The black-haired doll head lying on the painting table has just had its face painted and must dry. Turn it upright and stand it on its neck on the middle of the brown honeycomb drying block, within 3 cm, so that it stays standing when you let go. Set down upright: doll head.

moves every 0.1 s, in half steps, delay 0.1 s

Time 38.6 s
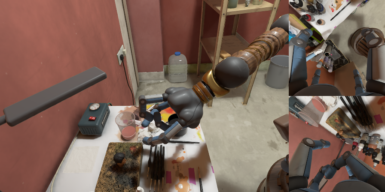C538 R489602336417552481509479403056t500457678i474500613m500533679r466500632e626569419 L553576263500600500498500600196t500610679i610500679m500390679r390500679e620545333

hold
hold
hold
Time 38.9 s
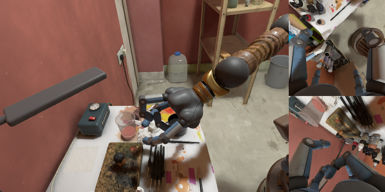C538 R489602336417552481509479403056t500457678i474500613m500533679r466500632e626569419 L553576263500600500498500600196t500610679i610500679m500390679r390500679e620545333

hold
hold
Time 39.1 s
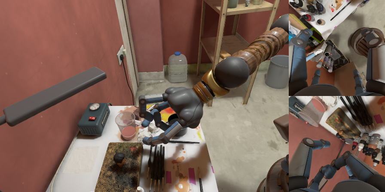C538 R489602336417552481509479403056t500457678i474500613m500533679r466500632e626569419 L553576263500600500498500600196t500610679i610500679m500390679r390500679e620545333

hold
hold
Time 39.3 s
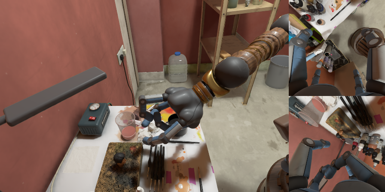C538 R489602336417552481509479403056t500457678i474500613m500533679r466500632e626569419 L553576263500600500498500600196t500610679i610500679m500390679r390500679e620545333

hold
hold
